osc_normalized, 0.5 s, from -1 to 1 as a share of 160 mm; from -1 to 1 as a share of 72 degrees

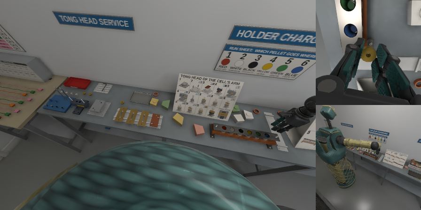R 590 -629 980, -2 -1 -100, 97 -25 -2, 25. Base. Camera 122 15 1637, 57 14 -81, 23 -97 0

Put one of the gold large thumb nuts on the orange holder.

[-0.213, 0.011, -0.040, 0.009, 0.004, 0.206, 0.61, 0.001, 0.000, 0.001]
